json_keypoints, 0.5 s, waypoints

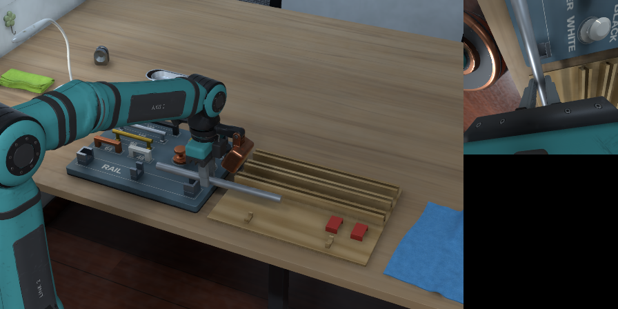R 561 -184 840, 0 -1 -100, 99 -16 0, 18. Camera -801 -661 1935, 78 24 -58, 28 -96 -2
{"arm": {"points": [561.5, -182.9, 959.5, 542.2, -181.4, 839.6, 579.8, -187.6, 839.5]}}

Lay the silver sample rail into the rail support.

{"arm": {"points": [603.9, 12.1, 958.6, 593.6, 13.1, 838.7, 613.6, 9.9, 838.6]}}
